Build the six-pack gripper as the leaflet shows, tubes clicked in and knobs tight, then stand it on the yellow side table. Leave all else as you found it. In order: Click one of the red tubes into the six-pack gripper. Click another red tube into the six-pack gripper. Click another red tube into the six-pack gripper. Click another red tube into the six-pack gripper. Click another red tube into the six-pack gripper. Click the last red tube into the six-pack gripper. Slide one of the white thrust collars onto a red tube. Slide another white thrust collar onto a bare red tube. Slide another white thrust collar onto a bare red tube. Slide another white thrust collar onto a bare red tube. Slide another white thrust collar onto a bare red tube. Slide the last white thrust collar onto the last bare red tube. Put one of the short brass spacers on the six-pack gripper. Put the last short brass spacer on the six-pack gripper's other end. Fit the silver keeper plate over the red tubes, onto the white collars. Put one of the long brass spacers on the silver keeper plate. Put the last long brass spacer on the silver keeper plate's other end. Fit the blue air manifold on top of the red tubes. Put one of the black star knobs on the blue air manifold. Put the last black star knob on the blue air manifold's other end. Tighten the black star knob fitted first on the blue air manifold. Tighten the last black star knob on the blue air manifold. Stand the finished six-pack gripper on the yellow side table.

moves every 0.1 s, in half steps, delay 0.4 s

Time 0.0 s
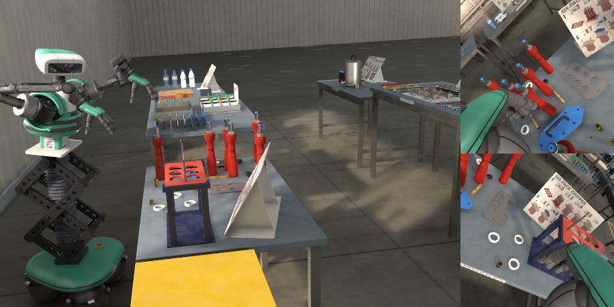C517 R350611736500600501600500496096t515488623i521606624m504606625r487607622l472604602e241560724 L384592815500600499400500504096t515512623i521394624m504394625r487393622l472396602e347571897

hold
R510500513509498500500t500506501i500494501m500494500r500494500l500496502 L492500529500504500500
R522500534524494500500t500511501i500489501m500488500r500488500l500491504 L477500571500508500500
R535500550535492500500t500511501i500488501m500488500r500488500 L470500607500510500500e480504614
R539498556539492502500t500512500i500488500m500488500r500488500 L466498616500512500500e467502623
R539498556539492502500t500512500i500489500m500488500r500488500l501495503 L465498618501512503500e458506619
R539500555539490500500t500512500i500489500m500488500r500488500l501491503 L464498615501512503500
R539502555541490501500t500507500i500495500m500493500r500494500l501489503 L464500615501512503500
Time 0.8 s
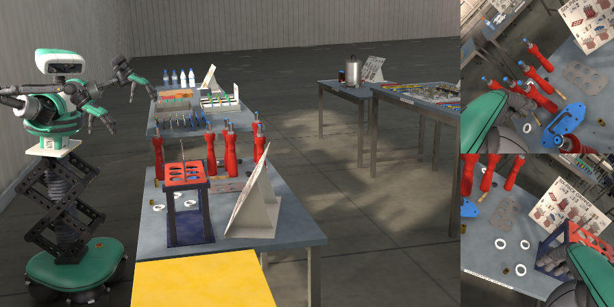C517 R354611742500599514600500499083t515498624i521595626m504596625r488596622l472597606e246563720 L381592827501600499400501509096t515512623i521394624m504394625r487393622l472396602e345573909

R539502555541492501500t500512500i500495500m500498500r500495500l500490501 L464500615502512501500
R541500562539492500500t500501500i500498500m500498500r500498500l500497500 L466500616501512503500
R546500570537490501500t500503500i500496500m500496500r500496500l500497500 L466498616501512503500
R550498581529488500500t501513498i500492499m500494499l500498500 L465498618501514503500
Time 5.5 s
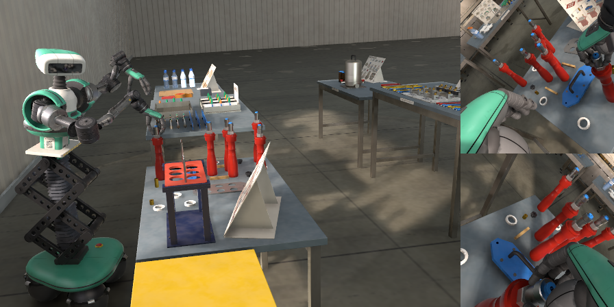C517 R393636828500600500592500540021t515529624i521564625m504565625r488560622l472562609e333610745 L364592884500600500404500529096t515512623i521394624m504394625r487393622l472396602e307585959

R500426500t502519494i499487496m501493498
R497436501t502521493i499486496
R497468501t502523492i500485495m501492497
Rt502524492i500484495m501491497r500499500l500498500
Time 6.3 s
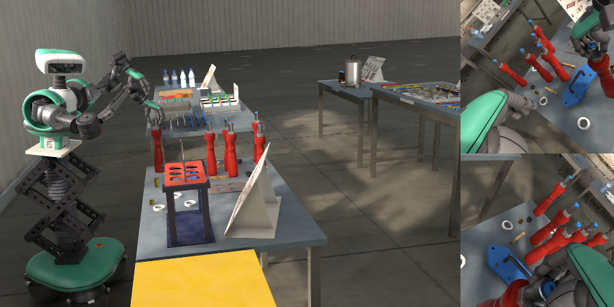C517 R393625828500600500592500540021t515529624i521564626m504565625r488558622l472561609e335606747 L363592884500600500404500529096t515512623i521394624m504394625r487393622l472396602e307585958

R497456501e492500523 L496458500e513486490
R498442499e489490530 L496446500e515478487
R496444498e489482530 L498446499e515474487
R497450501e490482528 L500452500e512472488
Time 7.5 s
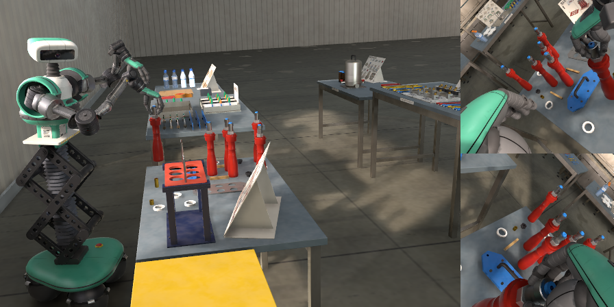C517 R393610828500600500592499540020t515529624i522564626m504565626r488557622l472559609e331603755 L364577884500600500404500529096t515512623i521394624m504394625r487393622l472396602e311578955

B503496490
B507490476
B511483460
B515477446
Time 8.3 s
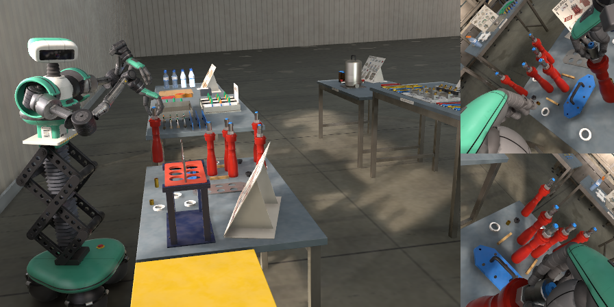C517 R395610814501600500595499532020t515529624i522564626m504565626r488557622l472559609e326603743 L370577872500600499407500536096t515512623i521394624m504394625r487393622l472396602e326578943

B520468425
B518471432
B516476443
R498496505 B513481456
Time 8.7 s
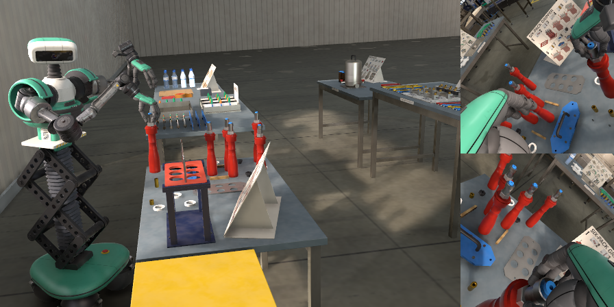C517 R395610773500600500599500512020t516529624i522564626m504564626r488557622l472559609e312603718 L382578835500600500416500555096t515512623i521394624m504394625r487393622l472396602e354578913

B509488471
B504495486
B504501489
B508505479
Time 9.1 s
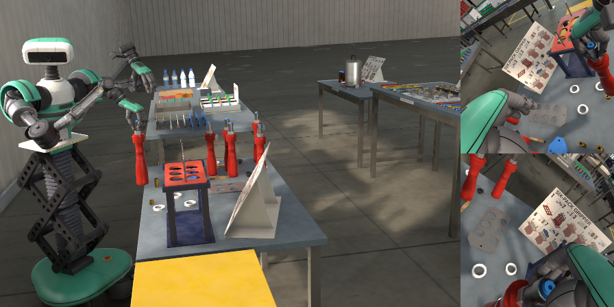C517 R387611739501600500600499495020t516529624i521564626m504564626r488557622l472559609e298603701 L386577802500600500427500569096t515512623i521394624m504394625r487393622l472396602e371578887

B514508462
B519510448
Rt500523492 B524511436
B528512428
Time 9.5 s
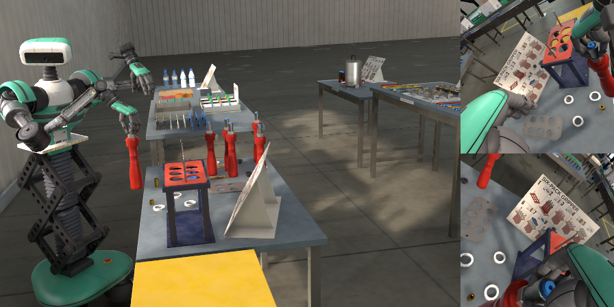C517 R385610732501600500600499490020t516529624i521564626m504564626r488557622l472559609e295603698 L386577795500600500430500572096t515512623i521394624m504394625r487393622l472396602e374578882

B529513423
B529514422
B528513424
B526512430
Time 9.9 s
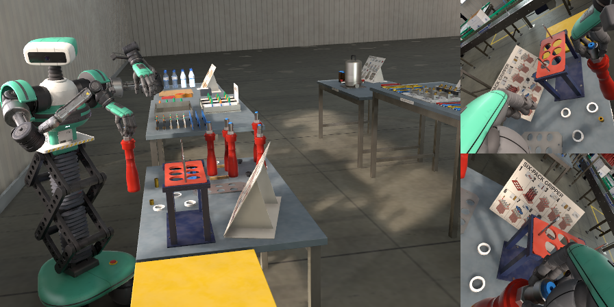C517 R382610714501600500597499475020t516529624i521564626m504564626r488557622l472559609e286603695 L393577776500600500443500582096t515512623i521394624m504394625r487393622l472396602e398578861

B523511440
B518509452
B512506467
B506503483
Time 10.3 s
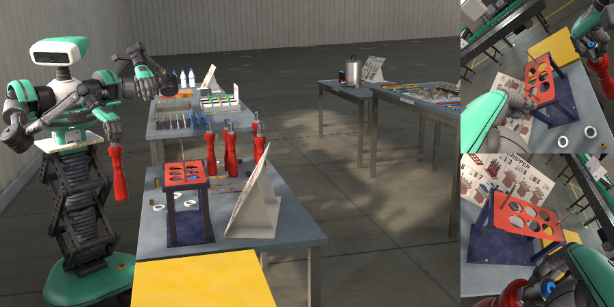C517 R374610694501600500590499457020t516529624i521564626m504564626r488557622l472559609e278603693 L397577754499600500459500591096t515512623i521394624m504394625r487393622l472396602e415578839

hold
hold
hold
hold
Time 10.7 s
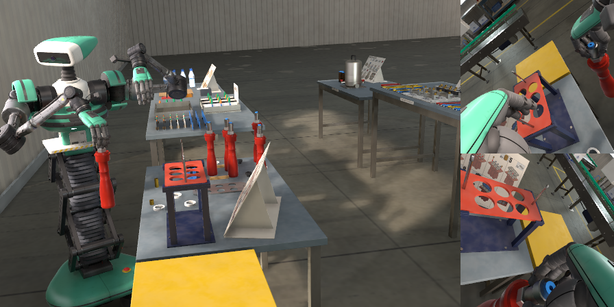C517 R366611679500600500583500444020t516529624i521564626m504564626r488557622l472559609e270603693 L397578734499600500472500596096t515512623i521394624m504394625r487393622l472396602e427578817

hold
L537508521500490500500t500496501i500504501m500504500r500505500l500503502
L575516542500480500500t500490501i500510501m500510500r500510500l500507504
L599522557500474500500t500489501i500512501m500512500r500512500l500509505
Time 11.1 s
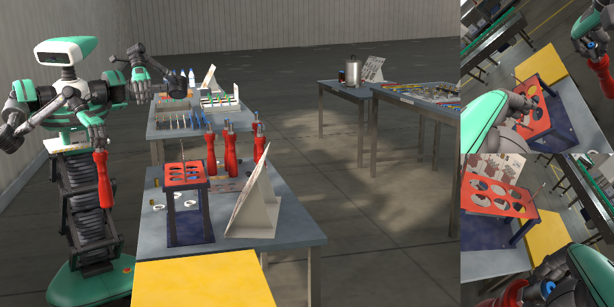C517 R365610680501600500583499444020t516529624i521564626m504564626r488557622l472559609e270603693 L396577735500600500473500596096t515512623i521394624m504394625r487393622l472396602e427578817

L601522558500474500500t500487500i500512500m500512500r500512500l501509504
L598522554500474500500t500488500i500511500m500512500r500512500l501510504
L597522552500474500500t500488500i500511500m500512500r500512500l500509502
L597524552500474500500t500493500i500511500m500512500r500512500l500508501
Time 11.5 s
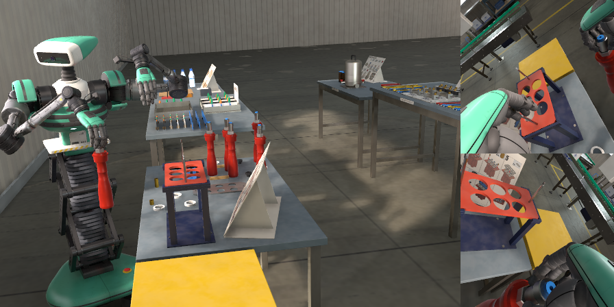C517 R366610679501600500583499444020t516529624i521564626m504564626r488557622l472559609e270603692 L406580739499600500465500594089t515505624i521402626m504400625r488400622l472400605e426578830

L599524552501474498500t500495500i500505500m500505500r500505500
L598522554501474498500t500496500i500504500m500505500r500504500l500505500
L597522554500474500500m500502500
L597522552498474499500t499500500i500501500m500501500e475486533
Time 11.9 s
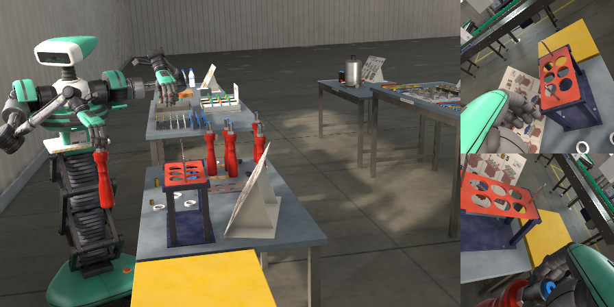C517 R366610680501600500583499444020t516529624i521564626m504564626r488557622l472559609e270603693 L423584749499600500451500587064t515493624i521414626m504413625r488413622l473411609e421574845

L597524552499474497500t500492499i500506499m500503499e481492524
Rt500523492m501490496 L599522552501474498500t500498500i500501500m500501500
L598522554501476498500t501494500i500503500m500502500
L597524554501474498500t500502500i500497500m500499500
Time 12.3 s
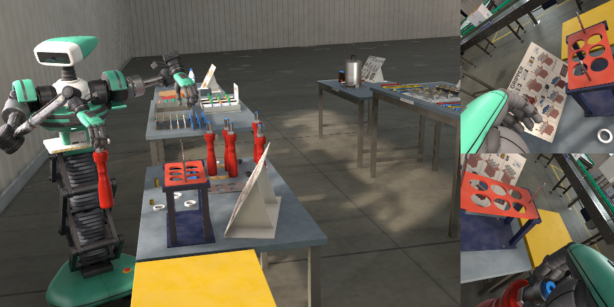C517 R366610679501600500583499444020t516529624i521564626m504564626r488557622l472559609e270603693 L443588759499600500436499577051t515487624i521421626m504421625r488420622l472418609e414569857

L597522552501474498500t500502500i500498500m500499500
L597522552500474500500
L597522552501474498500
L597524552501474498500
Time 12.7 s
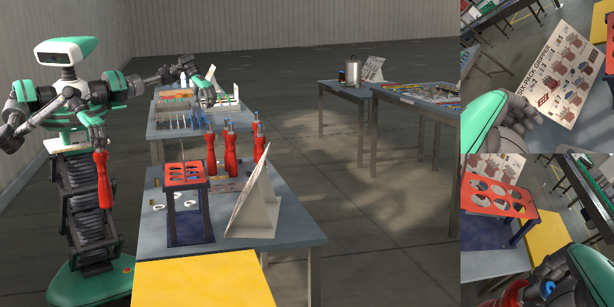C517 R366610679501600500583499444020t515529624i521564626m504564626r488557622l472559609e270603692 L463593770499600500424500565045t515483624i521424625m504423625r488421622l472419609e411567860

L597524552501474498500
L597522552501476498500
L598522550501476498500
L598522550501474498500
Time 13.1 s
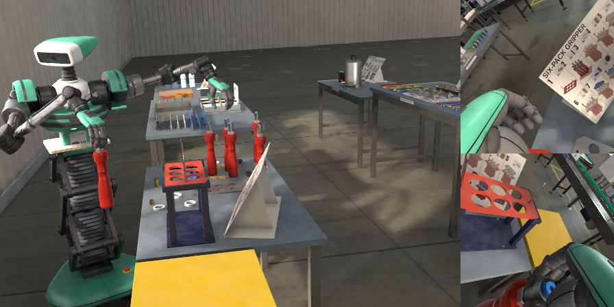C517 R366610679501600500583499444020t515529624i521564626m504564626r488557622l472559609e270603692 L485598782499600500412500548048t515485624i521422625m504422625r488421622l472419609e413568858

L598522550501474498500
L599522548499474497500
L594526546499476497500e535532421
L570542535501482498500
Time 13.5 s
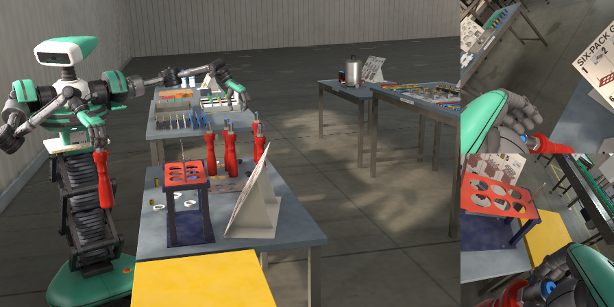C517 R366610679501600500583499444020t515529624i521564626m504564626r488557622l472559609e270603692 L505603792499600500405499532048t515485624i521422625m504422625r488421622l472419609e418573851

L543550521502488496500
L518540508
L506514501501498498500
L501500498
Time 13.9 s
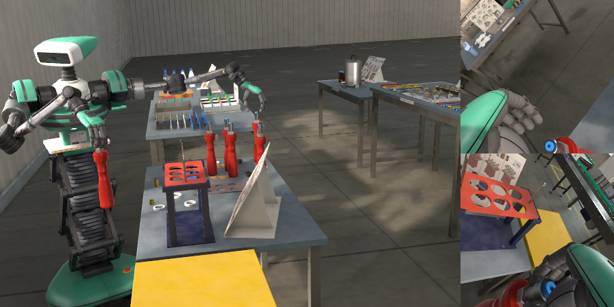C517 R366610679501600500583499444020t515529624i521564626m504564626r488557622l472559609e270603692 L522607801499600499402499517048t515485624i521422625m504422625r488421622l472419609e423579840

hold
hold
hold
hold
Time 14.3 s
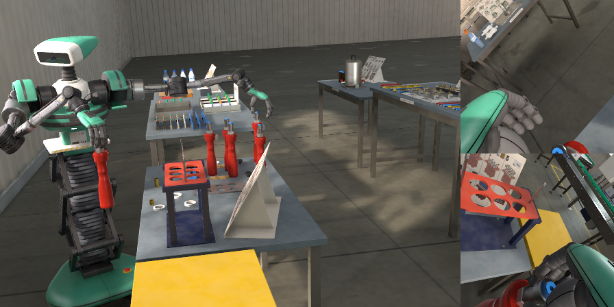C517 R366610679501600500583499444020t515529624i521564626m504564626r488557622l472559609e270603693 L528615804500600500401500512048t515485624i521422625m504422625r488421622l472419609e425580835

L498498499
hold
hold
L500498500
hold
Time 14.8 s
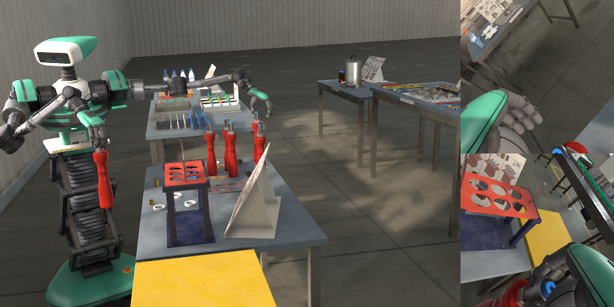C517 R366610679501600500583499444020t515529624i521564626m504564626r488557622l472559609e270603693 L528615804500600500401500512048t515485624i521422625m504422625r488421622l472419609e425580835

hold
L491534505
L483568508
L484582511500498500500
L490572507
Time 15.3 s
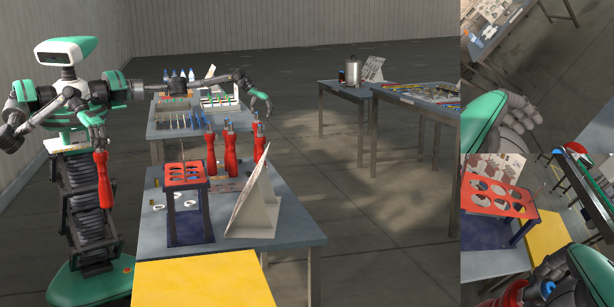C517 R366610679500600500583499444020t515529624i521564626m504564626r488557622l472559609e270603693 L528614804500600500401500512048t515485624i521422625m504422625r488421622l472419609e425580834

L497558501
L498546499
L500528500
hold
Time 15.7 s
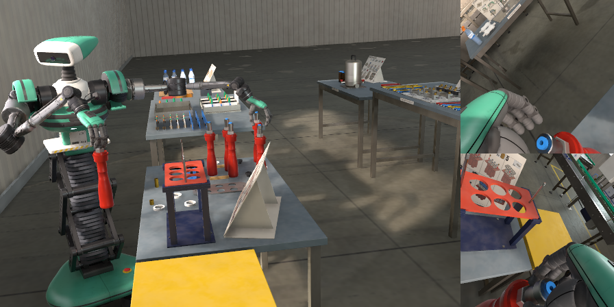C517 R366610680501600500583499444020t515529624i521564626m504564626r488557622l472559609e270603693 L526628805500600500401500512048t515485624i521422625m504422625r488421622l472419609e423581840

hold
hold
hold
Lt500495500i500506500m500505500r500506500l500505500
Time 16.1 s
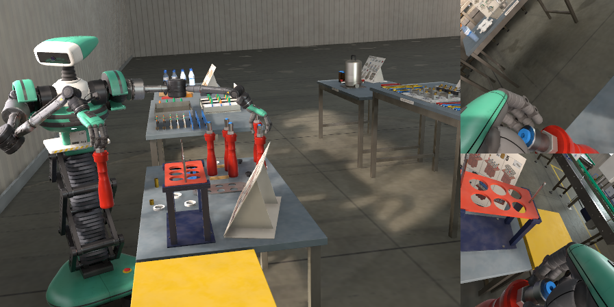C517 R366610679500600500583499444020t515529624i521564626m504564626r488557622l472559609e270603693 L526635805500600500401500511048t515485624i521422625m504422625r488421622l472419609e423582840

L498498499t500489500i500511500m500511500r500511500l500511500
Lt500488500i500512500m500512500r500512500l500511500
L497498501t500489500i500512500m500512500r500512500l500511500
L499498502t500491500i500505500m500505500r500505500l500505500
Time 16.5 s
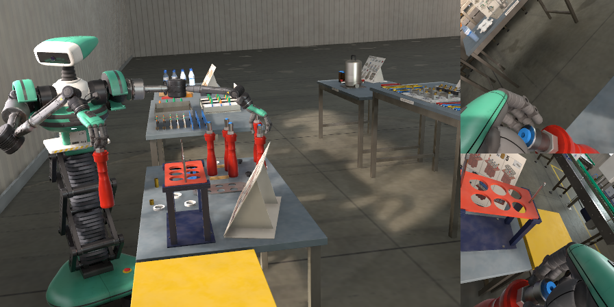C517 R366610679501600500583499444020t515529624i521564626m504564626r488557622l472559609e270603693 L526635805500600500401500511048t515485624i521422625m504422625r488421622l472419609e423583840

Lt500502500i500501500r500505500l500505500
Lt501493498i500504499m500502499r500504500l500505500
Lt501483495i499510497m500505498
Lt502475491i499513495m500506497
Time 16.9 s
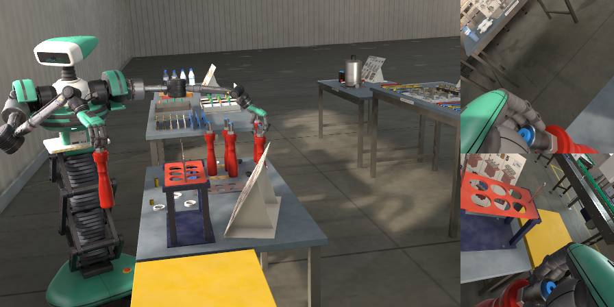C517 R366610679501600500583499444020t515529624i521564626m504564626r488557622l472559609e270603693 L525635805500600500401500511023t515473625i521435626m504435626r488436622l472433609e423582841

hold
R499476502 L499496502t502479493i500513496m501508497r500502500l500502500
R499438502 L499492502t501485496i500512497m501508498
R499406502 L499478502
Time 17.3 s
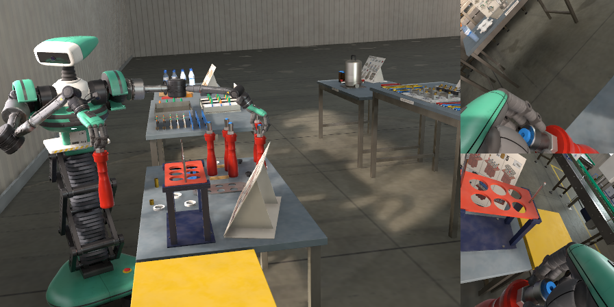C517 R366610679500600500583499444020t515529624i521564626m504564626r488557622l472559609e270603693 L525635805500600500401500511021t515471624i521436625m504435625r488440622l472438609e423582840

R497394501 L497458501t501484495i499513497
R497396501 L484438491500504500500t502480493i499513496m500508497
R496396500 L460424476500510500500t503477492i499514496m500508497
R497396501 L436424461500516500500t503476492i499514495m500509497
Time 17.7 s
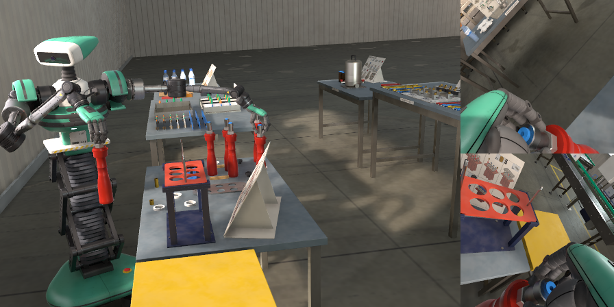C517 R366603679501600500583499444020t515529624i521564626m504564626r488557622l472559609e272601692 L525634805500600500401500511021t515471624i522435625m504435626r488442622l472440609e423582841

R497396501 L417434450500520500500i499515495
R497396501e517420501 L407448444499524502500
R497398501e507412503 L403452442499524502500
R497418501e502430505 L403450442499524502500
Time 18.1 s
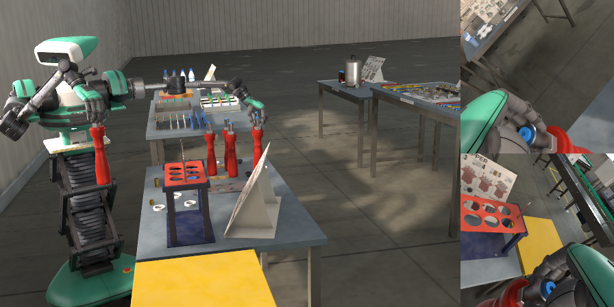C517 R366583679500600500583500444020t515529624i521564626m504564626r488557622l472559609e278590691 L521623802501600500401500515020t515471624i522436626m504435626r488442622l472440609e422579844

R497454503t501522493i499483494m501489495 L405444443499524502500
R497486501 L407442444498526504500
L409438443499526502500
L413434444499526502500e495500507
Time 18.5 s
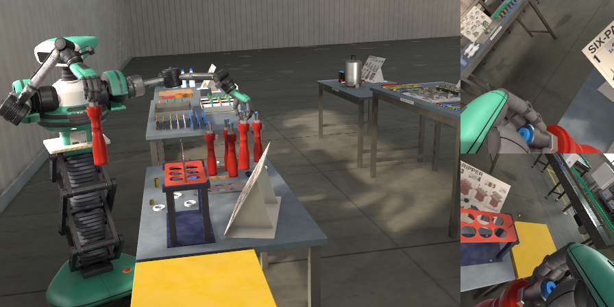C517 R366562679500600500583500444020t515529624i521564626m504564626r488557622l472559609e283571691 L501611789501600501405501533020t515471624i522436626m503436626r488442622l472440609e415569855

L414430447499524502500e503510497
Ri499485495m501490496 L416424448499524502500e509512491
L418422448499524502500e514512482
L418422448499526502500e521516472
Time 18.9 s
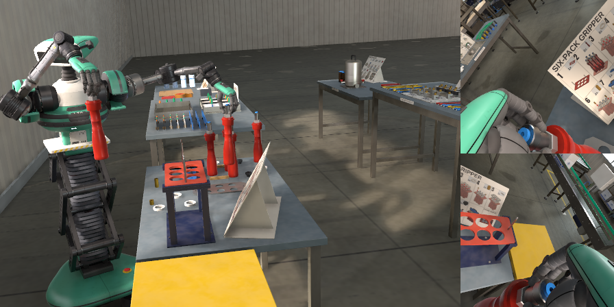C517 R366560679500600500583500444020t515528624i521563626m504563625r488557622l472559609e283569692 L483600778501600501412500548020t515471624i522436626m503436626r488442622l472440609e413566858

L418420448499526502500e530526456
L418420448499526502500
L420422449500524500500e547548418
L437438459500520500500e539538421
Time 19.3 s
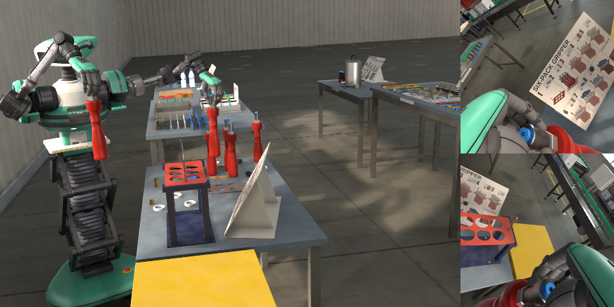C517 R366560679500600500583500444020t515528624i522563626m505564625r488557622l472559609e283570692 L467586768501600500421500562020t515471624i522436626m503436626r488442622l472440609e415568855

L464464478
L487488494
R498496504
hold
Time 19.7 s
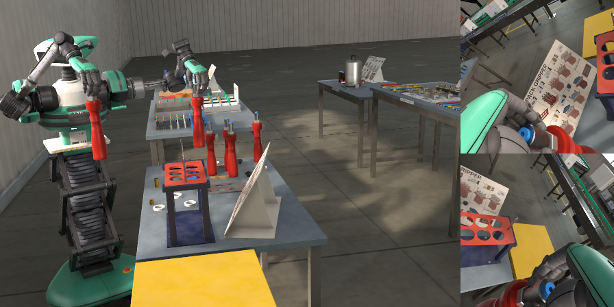C517 R366560679500600500583500444020t515528624i522563626m505564625r488557622l472559609e283570692 L453573759501600500431501572020t515471624i522436626m503436626r488442622l472440609e421574846

hold
hold
Rt503523493m500491496
R496496500 Lt502477492m501509496
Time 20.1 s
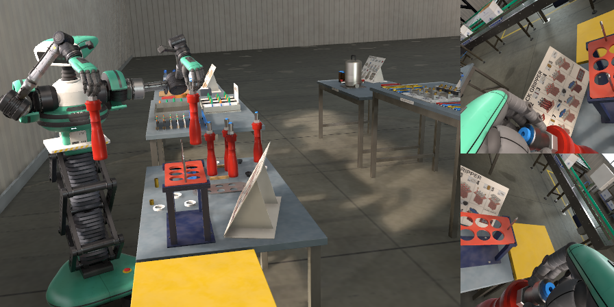C517 R366560679500600500583500444020t515528624i522563626m505564625r488557622l472559609e283570692 L451570758500600500433500574020t515471624i522436626m503436626r488442622l472440609e423576840

L497498501
hold
hold
hold
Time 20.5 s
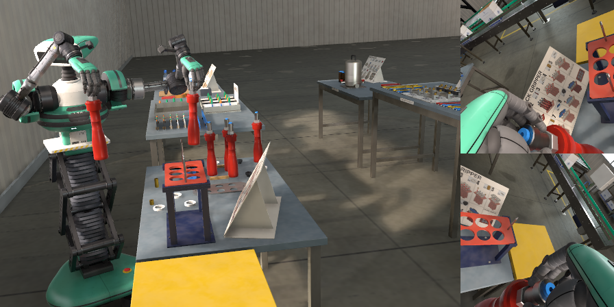C517 R366560679500600500583500444020t515528624i522563626m505564625r488557622l472559609e283570691 L451570758500600500433500574020t515471624i522436626m503436626r488442622l472440609e423576840

Rt502522493i498486495 B501499501
B504497506
B509493514
B514488523
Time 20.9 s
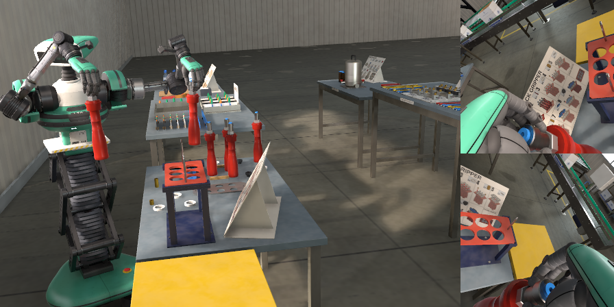C517 R365560679500600500583500444020t516528625i522563626m504563625r488557622l472559609e283570691 L451571758500600500433500574020t515471624i522436626m504436626r488442622l472440609e423576840

B520484531
B524481538
B529478545
B533474552
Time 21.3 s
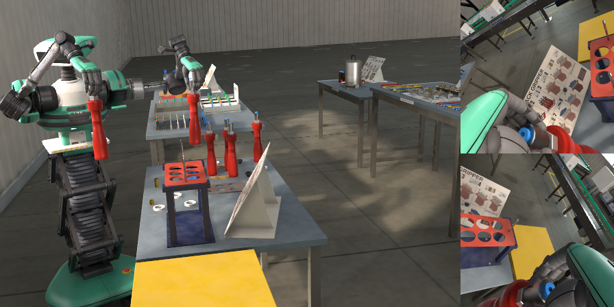C517 R368560679500600499584499446021t516528625i520563626m504563625r488557622l472559609e284570689 L451571759500600500431500573020t515471624i522436626m504436626r488442622l472440609e422576840

B537472558
B540470562
B542468566
B545466569
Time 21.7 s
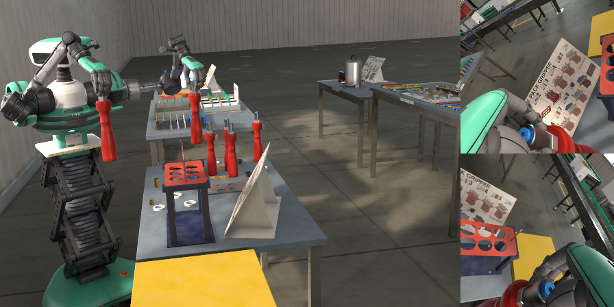C517 R381560673500600500591500458021t516528625i520563626m504563625r488557622l472559609e297570672 L453571763500600500422500563020t515471624i522436626m504436626r488442622l472440609e413576840

B546466572
B547465573
Rt501523492 B547465573
B547465572
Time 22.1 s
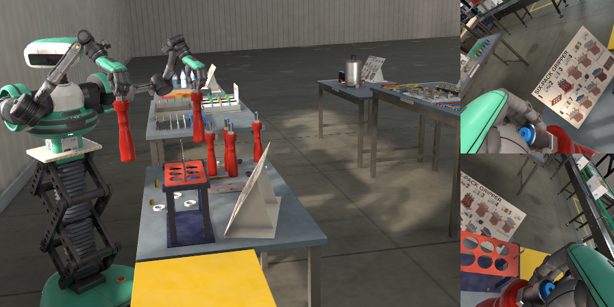C517 R399560668500600500597500475021t516528625i520563626m504563625r488557622l472559609e318570652 L454571770500600500412500548020t515471624i522436626m504436626r488442622l472440609e401576839

B546466571
B544467568
B542469565
B538471560
